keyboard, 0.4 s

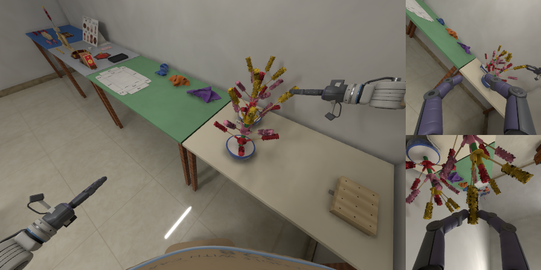R 344 328 504, -65 38 66, -76 -36 -54, 15, tips 0 -16 145, 0 15 145. L -345 491 223, 44 16 88, 68 -70 -21, 41, tips 0 29 146, 0 -29 147. Base. Head -6 49. Camera 764, 0 75 66, 100 0 0

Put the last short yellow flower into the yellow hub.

R> a8 f5 w3 q1 l2 x15 thumb 0 0 1 L> x1
